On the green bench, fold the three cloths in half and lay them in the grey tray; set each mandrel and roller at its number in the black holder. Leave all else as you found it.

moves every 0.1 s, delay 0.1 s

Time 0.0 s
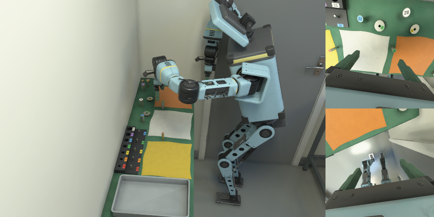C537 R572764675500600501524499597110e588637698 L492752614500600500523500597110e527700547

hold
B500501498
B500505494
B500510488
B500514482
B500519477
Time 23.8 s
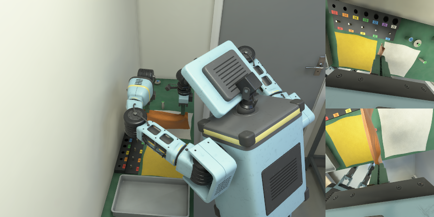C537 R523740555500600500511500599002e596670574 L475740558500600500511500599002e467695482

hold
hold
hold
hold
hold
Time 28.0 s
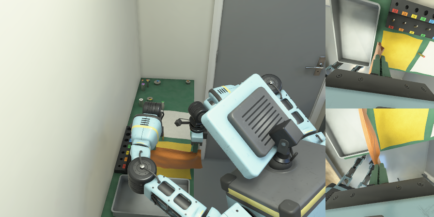C537 R532740484500600500510500600002e605670504 L484740486500600500510500600002e478695411

B483516500
B489511500
hold
hold
hold
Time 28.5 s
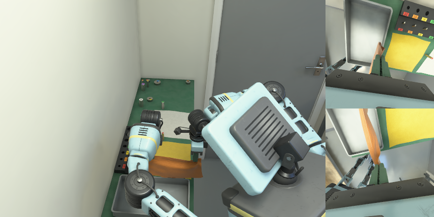C537 R531740473500600500510500600002e604670493 L483740475500600500510500600002e477695400

hold
hold
hold
hold
hold
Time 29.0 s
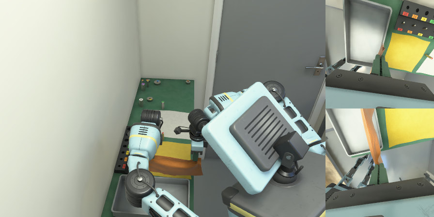C537 R531740473500600500510500600002e604670493 L483740476500600500510500600002e477695400

hold
hold
hold
hold
hold
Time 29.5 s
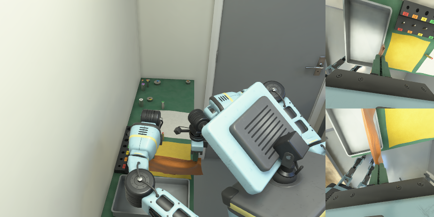C537 R531740474500600500510500600002e604670493 L483740476500600500510500600002e477695400

hold
hold
hold
hold
hold
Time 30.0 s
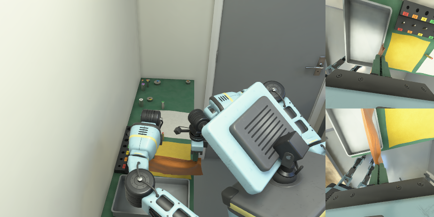C537 R531740474500600500510500600002e604670493 L483740476500600500510500600002e477695400

hold
hold
hold
hold
hold
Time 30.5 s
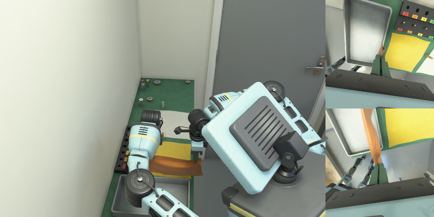C537 R531740474500600500510500600002e604670493 L483740476500600500510500600002e477695400

hold
hold
hold
hold
R493502499 L493502499
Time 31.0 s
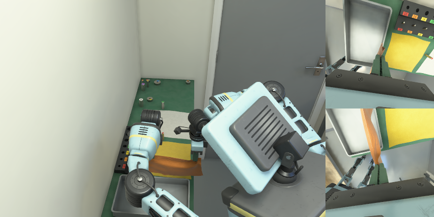C537 R531740474500600500510500600002e604670493 L483740476500600500510500600002e477695400

R486504498 L486504498
R481506497 L480506497
R478507496 L478507497
R476508496 L476508497
R476508496 L476508497500501501500
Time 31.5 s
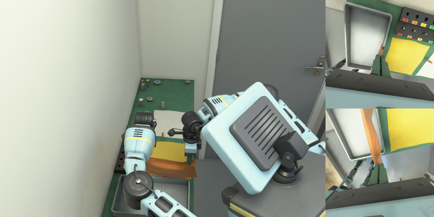C537 R522743472500600500510500600002e594674489 L474743475501600500510500600002e475697398

R478509496 L478509497
R482512496501501500500 L481512496
R487515496502501500500 L486515496502500500500
R491517496503500500500 L491517496503500500500
R495518496503500500500e491504493 L495518496503500500500
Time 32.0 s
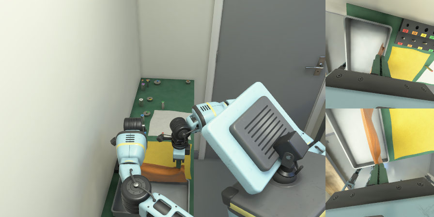C537 R512749470501600502510498599002e585680484 L464749473500600502510498599002e473700395

R497520495503500500500 L497519496504500500500
R498519495503500500500 L497518495504500500500
R499518493504500500500 L498519493503500499500
R499515492504500500500 L498516492504500499500
R499514490504500499500 L498514491504500500500
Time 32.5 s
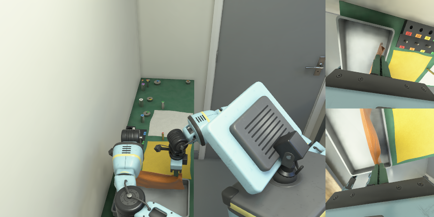C537 R511759467501600508510492599002e581683481 L463760470501600508510492599002e468706388

R499513489504500499500 L499512490504500500500
R500513489504500500500 L499512489504500499500
R500512490504500500500 L499511490505500499500
R499510491504500499500 L499510491505500500500
R500509492504500499500 L499509492503500500500
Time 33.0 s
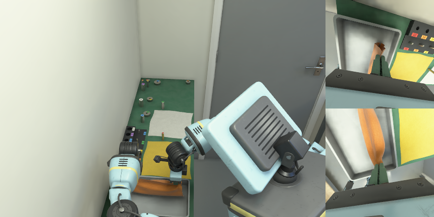C537 R510766462501599515510485598002e577684477 L462766465502599515510484598002e464710379

R500508493 L499507493502500500500
L499505496
R500501499 L499502499
hold
hold
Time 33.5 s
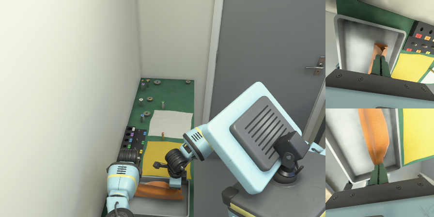C537 R510769460502598519510481598002e575685474 L462769462502598519510481598002e463711375

hold
hold
Re501508505
Re503519511
Re504527514
Re504528512
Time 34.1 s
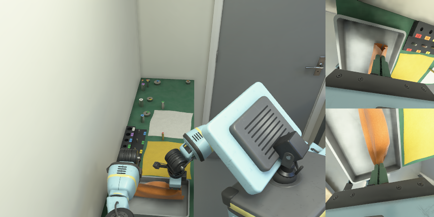C537 R510769459502598518510481598002e575689476 L462769462502598519510481598002e463712375

Re503529509
R500499500e503529507
Re503531505
Re503531503
R500501498501500500500e501523499 L500501498
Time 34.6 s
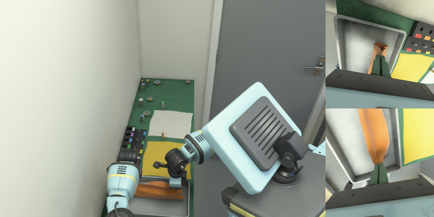C537 R510769459502598518510481598002e577705481 L462769462502598519510481598002e463712375

R500505495e498513497 L499505494501500500500
R499506491501500500500e496505495 L498506491
R499508488502500500500 L498508489501500499500
R499508487 L499508488502500500500
R500510487501500499500 L499510487502500500500
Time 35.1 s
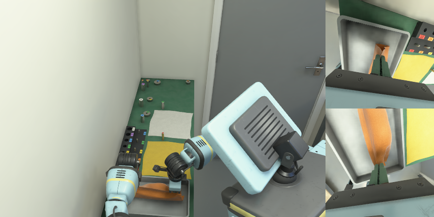C537 R509771456502598521510479597002e576712480 L461771458502598520510480597002e461713371

R499510486502500499500 L499510487502500500500
R499510486 L498510486502500500500
R499510487501500500500 L497510487
R499510488501500500500 L498510488501500500500
R499509488501500500500 L499509489501500500500
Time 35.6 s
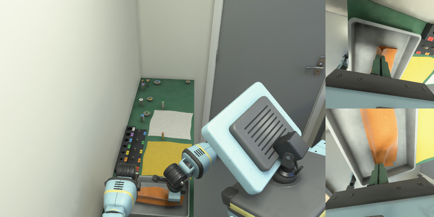C537 R509777449502597523510477597002e573715475 L460777451502597523510477597002e460715362

R500509489501500500500 L499509489501500500500
R500509490 L499509490
R499509490 L498509490501500500500
R499508491501500499500 L498508491
R500508491 L499508492
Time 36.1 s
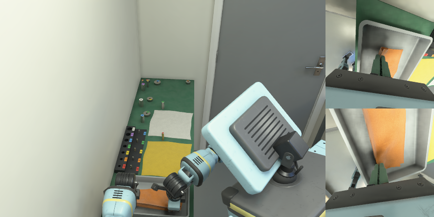C537 R508782443502597525510475596002e570718470 L460782445502597525510475596002e459717355

R500507492 L499508492
R500507494 L499507493501500500500
R500505495 L499504496
hold
hold
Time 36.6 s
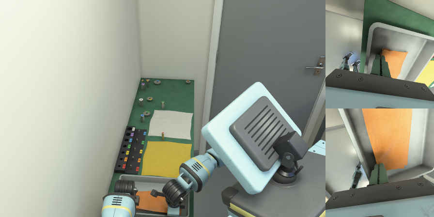C537 R508786439503597525510474596002e569720467 L459786441502597526510474596002e459719352

hold
R501500500500500500510 L500500500500500500510
R500500500500500500505 L499500499500500500504
R500499500500500500509 L499499499
R500498499 L500498499500500500507
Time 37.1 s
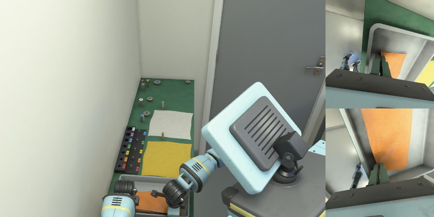C537 R508786439503597525510474596004e569720467 L459786441502597526510474596003e459719351

R500496498500500500504 L501497499500500500511
R500495497 L500495497
R499492496 L500492496
R499489496 L500489496
R500486497499500500507 L500486497499500500507
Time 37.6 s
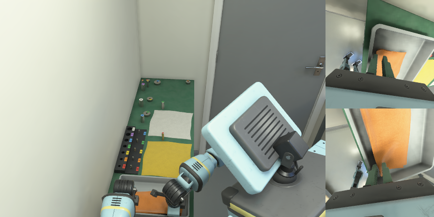C537 R507783437503597525510474596014e568719467 L459783440502597526510474596014e459718350

R501484500498500500500 L501483500497500500500e499489504
R503483506496500500506 L503483506496500500507
R505484512495501501500 L505484513495500501500
R507488519494501501507 L508488520493501501506
R509490527493501501500 L510490528493501501500
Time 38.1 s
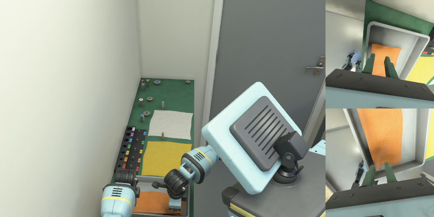C537 R509774440502598519511481598033e571715471 L461774443502598519511481598034e459713354

R512493532493501500506e523503530 L512493534493501501506
R513494535493501500500e525504529 L513495537493501501500
R513496535493502501506 L513496537493502501507
R512495534494502501500 L513495536494502501500
R511497530494501501504 L512497531494501501503
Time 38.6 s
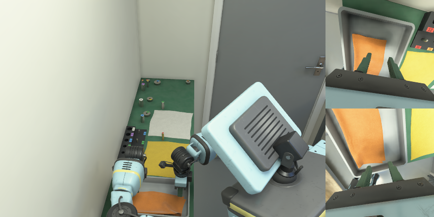C537 R517770460500600505514495599046e586715489 L468771464501600505514495599047e467711385

R509497525495501500500 L509497527496501501500
R507498518 L506498519498500500500
R503499508499500500500 L503499508499500500500
hold
hold
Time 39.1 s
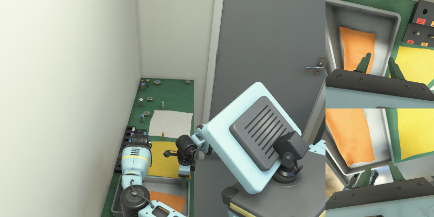C537 R520769468500600500514500599050e592716494 L471769472500600500515500599050e473710395

hold
B501499500
B503497500
B507493500
B511489500
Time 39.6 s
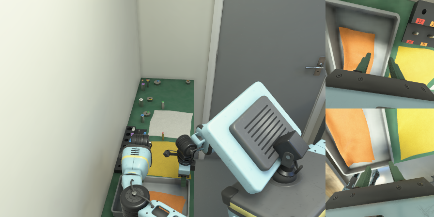C537 R520769468500600500514500599050e592716494 L471769473500600500515500599050e473710396

B515486500
B518482500
B521479500
B524476500
B527474500
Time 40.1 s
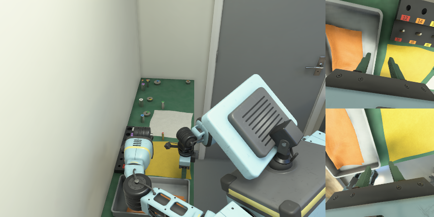C537 R521769482500600500514500599050e593716506 L473769486500600500515500599050e474710408

B529471500
B531469500
B533467500
B535465500
B537463499
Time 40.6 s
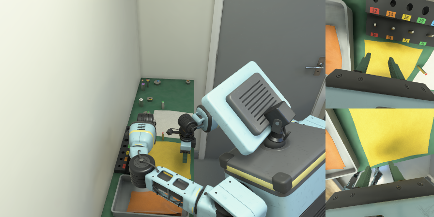C537 R524769509500600500514500599050e596716535 L476769513500600500515500599050e477710437

B538463499
B538462500
B538462500
B539462500
B538463500
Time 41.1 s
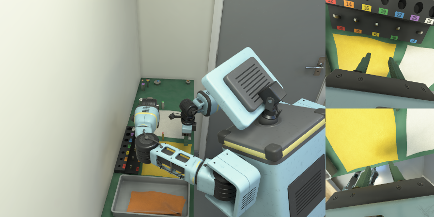C537 R528769536500600500515500599050e599716559 L479769540500600500515500599050e480710461

B537463500
B536464500
B535466500
R500500500 B533468500
B531470500
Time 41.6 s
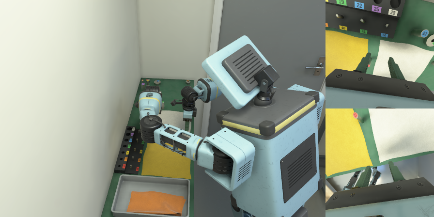C537 R531769564500600500515500599050e602716587 L482769569500600500515500599050e483710489

B528472500
B525474500
B523477500
B520481500
B517484500
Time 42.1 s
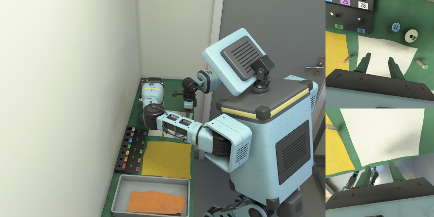C537 R533770584500600500515500599050e605716609 L485769589500600500515500599050e486710510

B513487500
B509490500
B506494500
hold
hold
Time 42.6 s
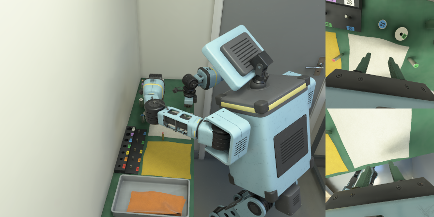C537 R534770592500600500515500599050e606716618 L485770597500600500515500599050e487710520

hold
hold
hold
hold
hold
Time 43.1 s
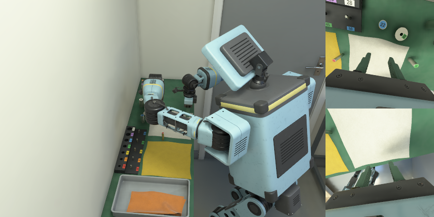C537 R534770592500600500515500599050e606716618 L485770596500600500515500599050e487710520

hold
R500508500 L499508500
R499516500 L499516501
R498522500 L498523501
R498524501 L497524501
R499526500 L498526500
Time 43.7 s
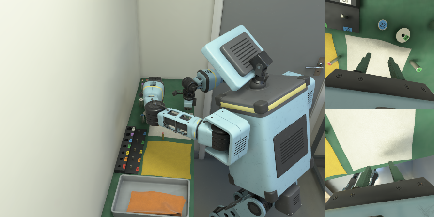C537 R533775592500600500515500599050e605719617 L485776597500600500515500599050e487713520

R499525500 L498524501
R498521500 L498521501
R499516501 L498517501
R500512501 L499513500
R500509500 L500509500
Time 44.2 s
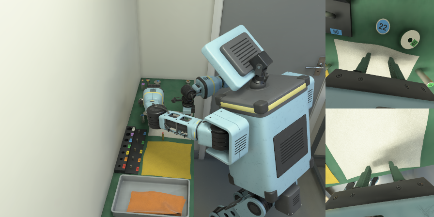C537 R533788592500600500514500599050e605725615 L483788597500600500515500599050e489719522

R499506500 L500506500
R500505500 L500504500
L500502500
hold
L500502500
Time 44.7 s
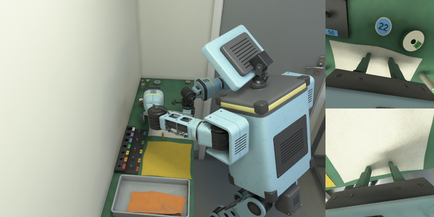C537 R533791592500600500514500599050e605726615 L483791597500600500515500599050e490721522

hold
R500501500500500500495 L500502500500500500494
hold
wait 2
R500501499499500500495 L500502500500500500496
hold
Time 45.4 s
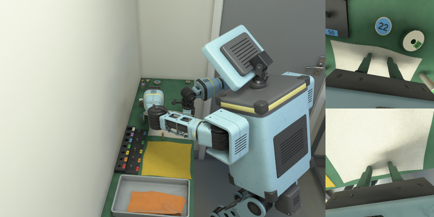C537 R533791592500600500514500599041e605726615 L483791597500600500515500599042e490721522

hold
R500501500500500500497 L500502500500500500495
hold
hold
R500501499499500500494 L500502500500500500496
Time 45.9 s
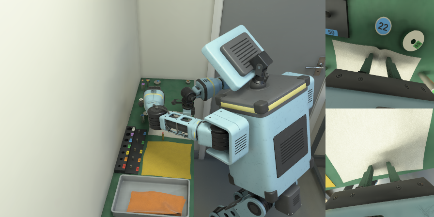C537 R533791593500600501514499599038e605726615 L483791597499600500515500599037e490721522

hold
hold
hold
R500501500500500500497 L500502500500500499495
hold
hold
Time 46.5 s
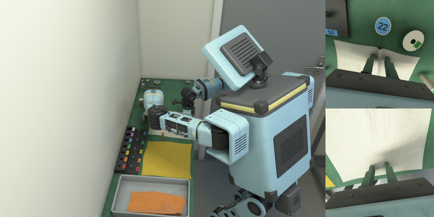C537 R533791592500600501514499599029e605726615 L483791597500600500515500599029e490721522

R500501499499500500495 L500502499500500500496
hold
hold
R500501500500500500496 L500502500500500500495
hold
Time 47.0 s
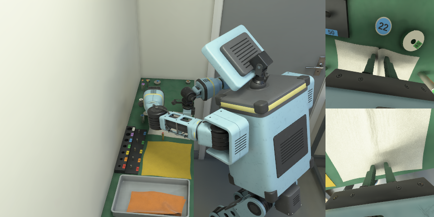C537 R533791592500600500514500599021e605726615 L483791597500600500515500599021e490721522

hold
R499501500500501500496 L500502500500500500496
hold
R500501499499500500500
R500501499499500500491 L500502500500500500491
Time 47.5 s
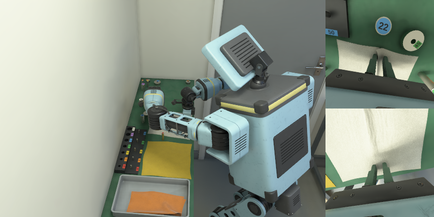C537 R533791592500600501515499599017e605726615 L483791597500600500515500599018e490721522

R499501500500500500491 L500502500500500500491
R499501500500500500495 L500502500500500500495
hold
hold
hold
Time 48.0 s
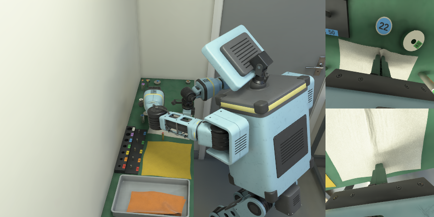C537 R533791592500600500515500599000e605726615 L483791597499600500515500599003e490721522

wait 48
R500498500
R500495500500500500507
R500493500
R499492500500500500517
R499494499
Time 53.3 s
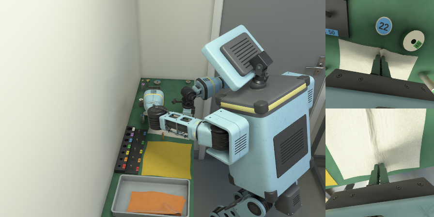C537 R533789592500600500514500599011e605725615 L483791597499600500515500599003e490721522

R499497499500500500514
R499499499
R499499499500500500513
R499499499
R499499499500500500510
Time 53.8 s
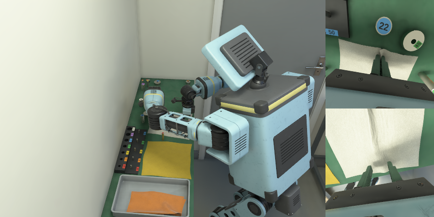C537 R532787591500600500515500599044e605724615 L483791597499600500515500599003e490721522

R499500499
hold
R500503499
R500506499
R500507500
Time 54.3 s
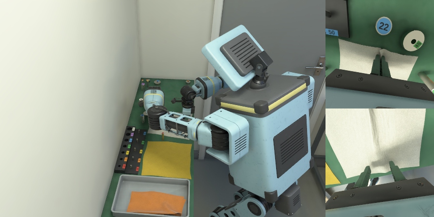C537 R532788591500600500515500599054e604724615 L483791597499600500515500599003e490721522

R500506501
R500506501
R499506500
R499505500
R500504500
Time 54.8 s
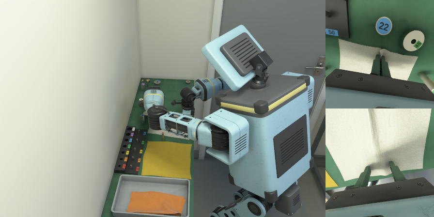C537 R532791591500600500515500599054e604726614 L483791597499600500515500599003e490721522

hold
hold
R500503500499500500495
hold
hold
hold
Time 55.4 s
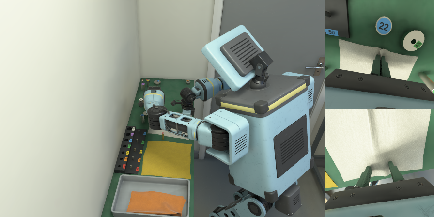C537 R532791591500600501515499599049e604726614 L483791597499600500515500599003e490721522

R500503499499500500496
hold
hold
hold
R500503499499500500495
hold
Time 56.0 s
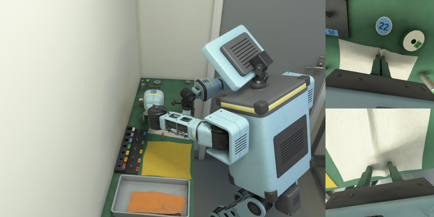C537 R532791591500600501515499599041e604726614 L483791597499600500515500599003e490721522

hold
hold
R500503498499500500496
hold
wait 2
R500503498499499501495
